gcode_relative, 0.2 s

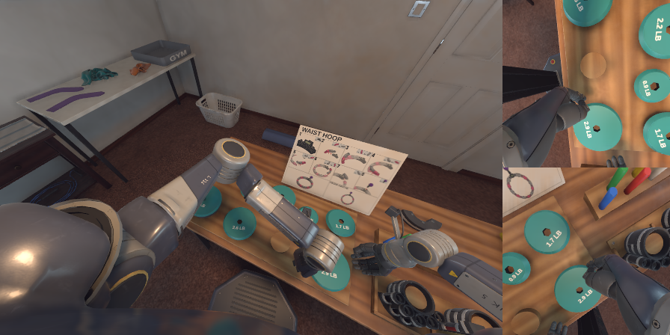R 308 -267 109, -10 71 -70, 14 -69 -71, 13, tips 23 78 101, 21 106 124, 4 106 125, -12 107 122, -28 104 102. L 277 -163 107, 28 -64 -71, 25 -67 70, 13, tips 23 -77 101, 21 -104 125, 4 -106 125, -13 -107 122, -28 -104 102. Base. Camera 105 17 736, 60 16 -78, 26 -97 0

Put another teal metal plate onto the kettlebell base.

T1 G91 G1 X-1.4 Y-8.9 Z-3.7 A-0.1 B0.0 C1.2 S13.3
T2 G91 G1 X-3.2 Y-10.5 Z-3.7 A-0.2 B-0.1 C1.2 S12.8
